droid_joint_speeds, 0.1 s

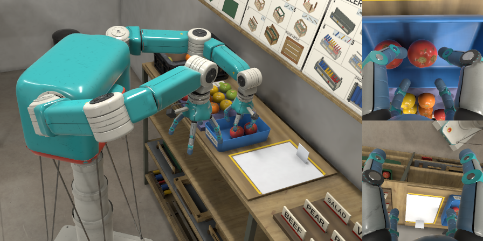R joints 111 57 -84 96 -64 92 151, 450 -178 285, 0 0 -100, 0 100 0, 126, tips 0 -73 123, 72 0 123, 0 72 123, -72 0 123. L joints 84 39 -77 68 -89 92 -54, 550 212 88, -8 11 -99, -16 -98 -10, 65, tips 0 39 123, 39 0 123, 0 -39 123, -39 0 123. Torso joints 455. Base. Camera 605 -1138 1011, -17 80 -57, 97 23 4

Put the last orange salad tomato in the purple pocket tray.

[0.00, 0.00, 0.00, 0.00, 0.00, 0.00, 0.00, 0.00, 0.000, 0.000, 0.000, 0.000, 0.000, 0.000, 0.000, 0.000, 0.000, 0.000, 0.000, 0.000, 0.10, 0.57, 0.13, 0.57, 0.17, 0.23, 0.06, 0.37, 0.000, 0.000, 0.000, 0.000, 0.000, 0.000, 0.000, -0.009, 0.001, 0.000, 0.000, 0.000, 0.000, 0.000, 0.000, 0.00]
